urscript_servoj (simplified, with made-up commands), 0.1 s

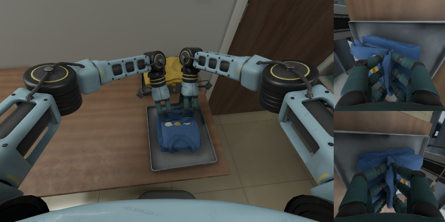R joints 81 10 -108 51 -62 95 28, 456 -87 68, -55 2 -84, -82 -17 54, 3, tips 19 -10 128, 19 9 129, -19 10 129, -19 -9 128. L joints 79 8 -103 55 -60 86 52, 442 5 68, -51 -19 -84, 84 10 -53, 3, tips 18 9 128, 19 -10 130, -19 -11 130, -19 9 129. Torso joints 738. Base. Head 0 57. Camera 124 0 604, 54 0 -84, 0 -100 0
right: servoj([1.4209, 0.1721, -1.8819, 0.8839, -1.0900, 1.6578, 0.4974])
right: rq_move(249)
right: set_thumb([0.019, -0.010, 0.128])
right: set_index([0.019, 0.009, 0.129])
right: set_middle([-0.019, 0.010, 0.129])
right: set_ring([-0.019, -0.009, 0.128])
left: servoj([1.3852, 0.1327, -1.8018, 0.9607, -1.0464, 1.4941, 0.9043])
left: rq_move(247)
left: set_thumb([0.018, 0.009, 0.128])
left: set_index([0.019, -0.010, 0.130])
left: set_middle([-0.019, -0.011, 0.130])
left: set_ring([-0.019, 0.009, 0.129])
set_torso([0.738])
set_base([0.000, 0.000, 0.0000])
set_head([-0.0012, 1.0015])

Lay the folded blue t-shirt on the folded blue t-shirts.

right: servoj([1.4031, 0.1100, -1.8829, 0.7655, -1.0925, 1.6954, 0.4340])
right: rq_move(255)
right: set_thumb([0.019, 0.010, 0.117])
right: set_index([0.019, -0.023, 0.106])
right: set_middle([-0.019, -0.024, 0.105])
right: set_ring([-0.019, 0.023, 0.106])
left: servoj([1.3727, 0.1072, -1.7980, 0.8881, -1.0391, 1.5137, 0.8802])
left: rq_move(255)
left: set_thumb([0.018, -0.012, 0.116])
left: set_index([0.019, 0.025, 0.105])
left: set_middle([-0.019, 0.024, 0.105])
left: set_ring([-0.019, -0.023, 0.105])
set_base([0.000, 0.000, 0.0003])
set_head([-0.0025, 1.0017])
